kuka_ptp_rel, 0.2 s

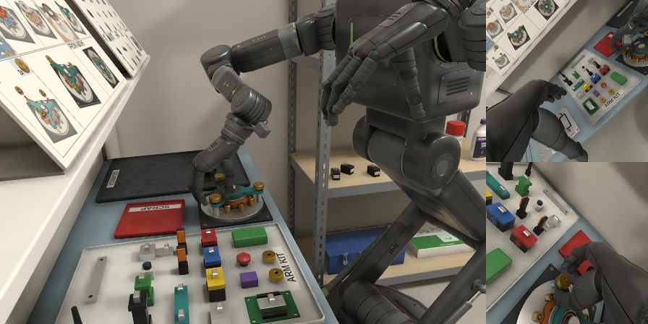R joints 75 34 -98 118 29 -82 94, 434 -80 795, 0 1 -100, 100 -2 0, 37, tips 15 21 124, 24 73 125, 7 73 125, -10 40 66, -21 39 59. L joints 62 89 -27 144 96 -77 33, 302 263 1053, -1 0 -100, -91 41 1, 96, tips 15 12 123, 21 -106 124, 4 -106 125, -13 -107 122, -28 -104 102. Torso joints 260. Base. Camera 648 648 1185, -34 -86 -38, -92 38 -4

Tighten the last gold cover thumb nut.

R: GRIP(27.6)
R: SET_thumb({thumb_x -0.2, thumb_y 4.7, thumb_z 0.0})
R: SET_index({index_x 0.0, index_y -5.0, index_z 0.0})
R: SET_middle({middle_x 0.0, middle_y -5.1, middle_z 0.0})
